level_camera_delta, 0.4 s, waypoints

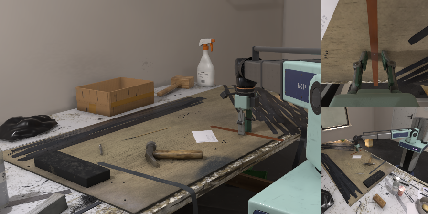R 293 479 1548, 0 100 0, 66 0 75, 36. Camera 493, -1 24 97, 100 3 0

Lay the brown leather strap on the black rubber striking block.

R500504500500500500485
